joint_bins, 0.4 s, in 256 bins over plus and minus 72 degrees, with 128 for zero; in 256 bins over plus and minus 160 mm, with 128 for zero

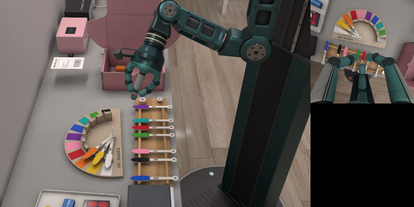R joints 42 -8 122 44 -91 100, 372 -143 184, 27 -13 -95, -72 -68 -11, 23, tips 0 -20 152, 17 10 153, -17 10 153. Torso joints 812. Base. Camera 869 624 897, -46 -62 -64, -82 58 3

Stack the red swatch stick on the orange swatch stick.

135 112 140 129 145 138 39 128 128 128 128 128 128 128 128 128 128 128 128 128
